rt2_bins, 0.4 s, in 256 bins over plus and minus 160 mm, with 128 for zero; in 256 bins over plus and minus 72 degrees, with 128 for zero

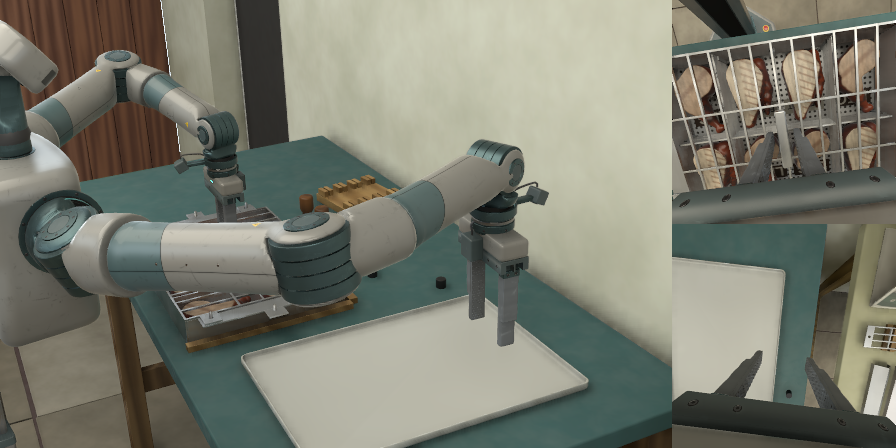R 591 -570 198, 0 0 -100, -20 -98 0, 78. L 498 173 88, 0 0 -100, 13 99 0, 35. Base. Camera -249 -1512 929, 47 78 -40, 84 -54 -5

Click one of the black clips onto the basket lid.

0 128 128 128 128 128 128 99 127 127 136 128 128 128 185 128 128 128
